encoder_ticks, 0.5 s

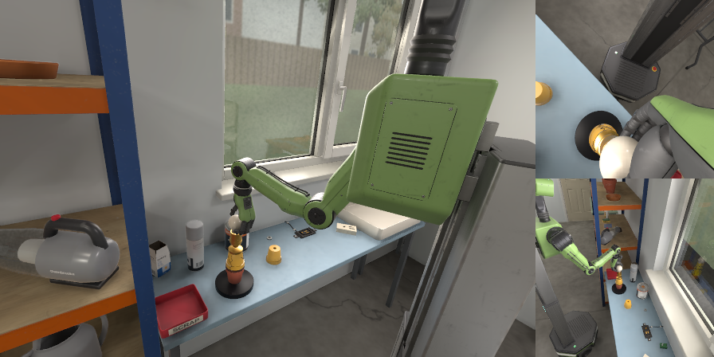R joints 22 -3 89 -110 -162, 527 -168 295, 58 -14 -81, -76 26 -59, 55, tips 14 10 125, 21 80 125, 4 80 125, -12 75 121. Torso joints 937. Base. Camera 55 555 812, 42 -83 -36, -88 -47 7
2294,2019,3056,794,202,55,14,10,125,21,80,125,4,80,125,-12,75,121,937,0,0,2048

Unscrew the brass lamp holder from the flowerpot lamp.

2357,2002,2960,828,795,65,15,7,125,21,87,125,4,86,125,-12,87,121,937,0,0,2048
